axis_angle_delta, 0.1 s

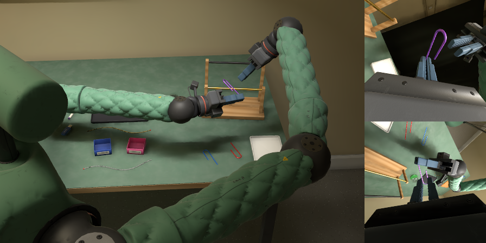R 899 135 1095, -39 42 -82, -91 -30 28, 13. L 885 130 1017, 92 -38 -2, -18 -48 86, 1. Camera -154 -733 2025, 52 57 -64, 74 -67 0

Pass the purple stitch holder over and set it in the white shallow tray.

right position: -0.3 0.4 -0.7; rotation: 0.07 -0.44 -0.90 0.2
left position: -0.9 -0.7 0.3; rotation: 0.51 -0.77 -0.39 3.9; gripper: 0.0
